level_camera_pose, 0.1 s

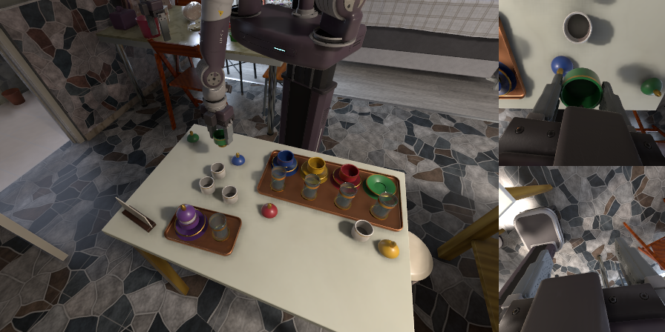R -383 334 1054, 0 100 0, -69 0 72, 94. L -114 510 596, 0 100 1, -85 0 52, 55. Base. Camera 1433, -3 74 67, 100 4 0
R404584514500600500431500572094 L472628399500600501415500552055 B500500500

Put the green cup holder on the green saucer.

L485627395501600501408500540046
